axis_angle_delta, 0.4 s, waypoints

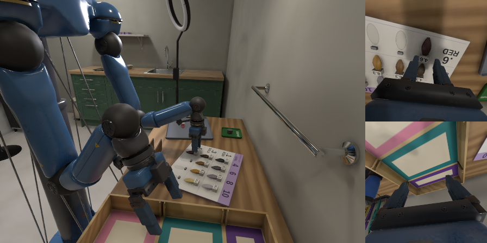R 462 -316 189, 44 -12 -89, 25 97 0, 94. L 496 196 54, 3 0 -100, 25 97 1, 38. Base. Camera 539 -617 540, -13 91 -39, 99 15 2

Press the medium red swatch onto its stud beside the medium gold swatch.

right position: 0.0 0.0 -0.1
left position: -3.2 7.6 1.0; rotation: -0.03 -0.15 0.99 24.5
base: 0.0 0.0 0.0
